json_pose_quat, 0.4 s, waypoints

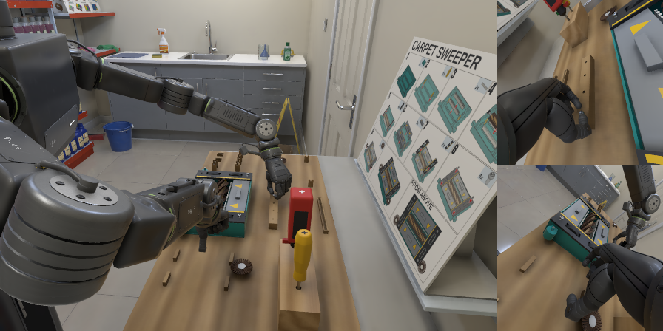R 410 -99 66, 0 0 -100, 33 94 0, 36, tips 12 6 94, 13 73 95, 5 37 62, -9 34 55, -18 33 50. L 624 123 27, 0 0 -100, -26 96 0, 5, tips 15 -27 90, 15 -52 92, 5 -36 62, -8 -34 55, -18 -33 50. Base. Camera 397 -694 548, 16 88 -44, 99 -17 1
{"right": {"position": [0.410, -0.099, 0.066], "rotation": [0.000, -0.166, -0.986, 0.000], "gripper": 0.036, "thumb": [0.012, 0.006, 0.094], "index": [0.013, 0.073, 0.095], "middle": [0.005, 0.037, 0.062], "ring": [-0.009, 0.034, 0.055], "little": [-0.018, 0.033, 0.050]}, "left": {"position": [0.624, 0.123, 0.027], "rotation": [0.000, 0.133, -0.991, 0.001], "gripper": 0.005, "thumb": [0.015, -0.027, 0.090], "index": [0.015, -0.052, 0.092], "middle": [0.005, -0.036, 0.062], "ring": [-0.008, -0.034, 0.055], "little": [-0.018, -0.033, 0.050]}, "base": [0.000, 0.000, 0.000]}

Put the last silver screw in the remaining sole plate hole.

{"right": {"thumb": [0.012, 0.007, 0.095], "middle": [0.005, 0.036, 0.061], "little": [-0.018, 0.033, 0.049]}, "left": {"position": [0.624, 0.123, 0.026], "gripper": 0.000, "thumb": [0.015, -0.028, 0.090], "index": [0.016, -0.044, 0.092], "little": [-0.017, -0.033, 0.049]}}
